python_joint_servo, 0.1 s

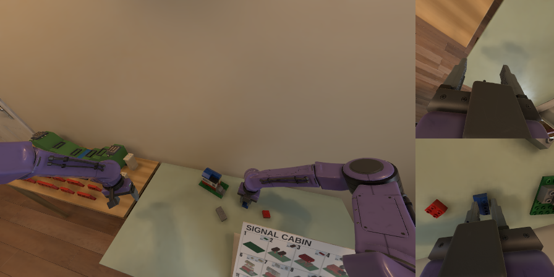R joints 96 47 46 103 -80 -59 -74, 452 -245 33, 0 0 -100, 55 83 0, 27. L joints 135 22 1 106 -24 -36 29, 475 325 141, 0 0 -100, 9 -100 0, 73. Torso joints 821. Base. Camera 134 -9 766, 75 -8 -65, -11 -99 0
right.servo_j([1.670, 0.812, 0.802, 1.791, -1.395, -1.022, -1.293])
right.gripper.move(0.027)
left.servo_j([2.348, 0.392, 0.026, 1.846, -0.426, -0.631, 0.505])
left.gripper.move(0.073)
torso.move(0.821)
base.move(0.000, 0.000, 0.000)

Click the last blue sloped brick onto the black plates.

right.servo_j([1.669, 0.811, 0.802, 1.790, -1.395, -1.022, -1.293])
right.gripper.move(0.000)
